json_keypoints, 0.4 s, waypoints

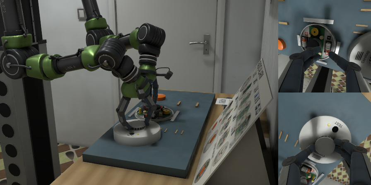R 487 -197 73, 1 0 -100, -78 -62 -1, 47, tips 0 -32 145, 12 32 147, -12 32 147. L 485 -55 94, -3 26 -96, 1 -97 -26, 19, tips 0 19 145, 12 -17 147, -12 -17 147. Base. Camera 798 -1022 431, -33 90 -28, 94 33 -3
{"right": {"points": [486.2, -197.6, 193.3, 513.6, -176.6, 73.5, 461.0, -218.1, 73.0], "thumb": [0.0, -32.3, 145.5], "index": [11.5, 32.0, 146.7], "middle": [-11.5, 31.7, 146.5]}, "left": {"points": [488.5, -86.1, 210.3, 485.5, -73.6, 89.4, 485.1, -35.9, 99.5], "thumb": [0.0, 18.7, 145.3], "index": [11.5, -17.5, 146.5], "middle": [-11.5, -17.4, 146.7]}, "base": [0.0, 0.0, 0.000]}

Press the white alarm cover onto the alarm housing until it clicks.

{"right": {"points": [486.7, -197.2, 193.3, 507.5, -180.7, 73.4, 466.8, -213.7, 73.2], "thumb": [0.0, -26.5, 144.0], "index": [11.5, 26.4, 146.1], "middle": [-11.5, 26.1, 145.7]}, "left": {"points": [486.5, -76.8, 218.5, 484.7, -66.5, 97.2, 484.3, -26.6, 107.7], "thumb": [0.0, 20.7, 145.3], "index": [11.5, -20.1, 146.5], "middle": [-11.5, -20.0, 146.7]}, "base": [-0.2, 0.3, 0.000]}
